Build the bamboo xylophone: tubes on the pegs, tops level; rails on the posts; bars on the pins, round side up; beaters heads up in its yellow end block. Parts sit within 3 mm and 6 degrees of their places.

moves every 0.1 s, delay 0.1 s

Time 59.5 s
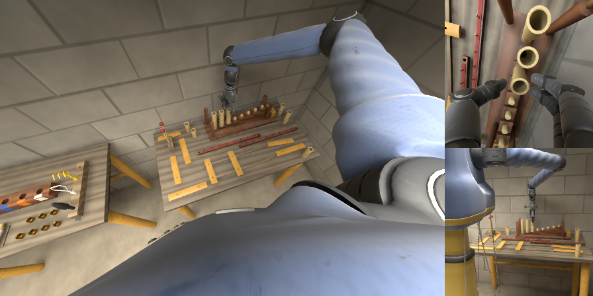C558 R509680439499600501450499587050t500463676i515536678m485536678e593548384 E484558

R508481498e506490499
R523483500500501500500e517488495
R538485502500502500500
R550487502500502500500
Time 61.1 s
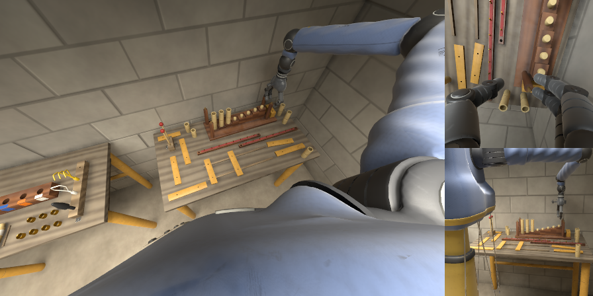C558 R586668445499600500460500592057t500459676i515539678m485539678e640540358 E484558

R553510502500503499500e513508490
R552511502e511507492
R550514501501502499500
R543513502501502500500
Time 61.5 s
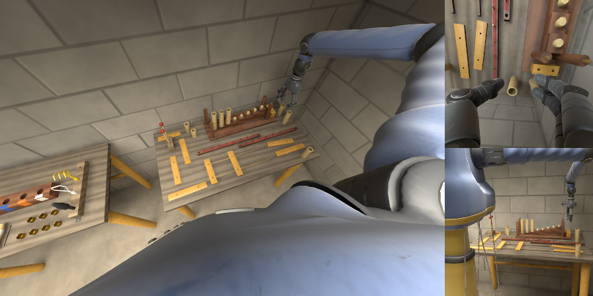C558 R609674447500600500464500593057t500459676i515539678m485539678e646543353 E484558

R535513502
R523514501500501499500
R511513499
R502509499
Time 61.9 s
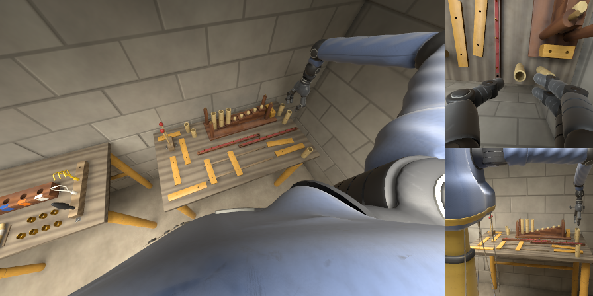C558 R622680448500600500466500594057t500459676i515539678m485539678e646546352 E484558

R500507498
R500504499
R500501499
hold
